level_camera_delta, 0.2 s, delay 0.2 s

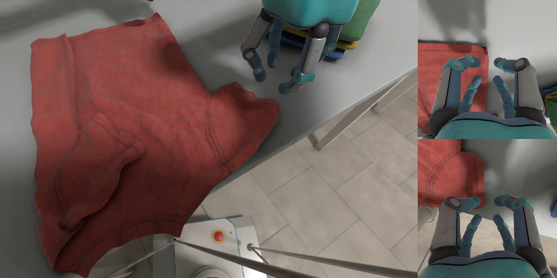R 94 174 203, 1 100 -1, 99 -1 13, 34, tips 0 -24 123, 24 0 123, 0 24 124, -24 0 124. L -100 163 422, 0 99 13, 31 -13 94, 33, tips 0 24 123, 23 0 123, 0 -23 123, -23 0 123. Base. Head -8 60. Camera 238, 0 87 50, 100 0 0

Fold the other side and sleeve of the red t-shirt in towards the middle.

R500510493500502500499t500500500i500500500m500500500r500500500 L500527514501496500501t500500500i500500500m500500500r500500500 B500500500 E500499
